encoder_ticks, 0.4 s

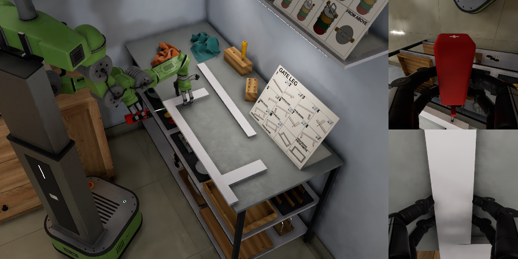R joints 13 12 53 18 30 -98 144, 572 -315 14, 2 -1 -100, -60 -80 -1, 52, tips 19 -34 145, 18 34 145, -18 35 145, -18 -34 145. L joints -43 -20 59 51 45 -89 -58, 351 -167 14, -2 -41 -91, 56 75 -35, 34, tips 18 25 145, 18 -26 144, -18 -25 144, -18 25 145. Torso joints 740. Base. Camera -811 -1088 1463, 61 31 -73, 45 -89 -1
2200,2184,2649,2247,2385,938,3681,52,19,-34,145,18,34,145,-18,35,145,-18,-34,145,1554,1815,2720,2632,2560,1039,1391,34,18,25,145,18,-26,144,-18,-25,144,-18,25,145,740,0,0,2048

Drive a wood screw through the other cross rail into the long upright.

2195,2169,2652,2248,2386,937,3685,38,18,15,119,18,-30,101,-18,-30,101,-18,29,101,1550,1835,2717,2625,2549,1047,1391,19,18,-20,116,18,33,98,-18,33,98,-18,-34,98,740,0,0,2048
